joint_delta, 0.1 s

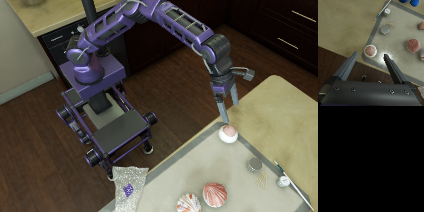R joints -51 50 -62 63 51 63 160, 680 257 1066, 43 13 -89, 29 -96 1, 80. Torso joints 70. Camera 844 -188 1666, -46 36 -81, 63 78 -2

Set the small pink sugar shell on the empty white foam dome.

done
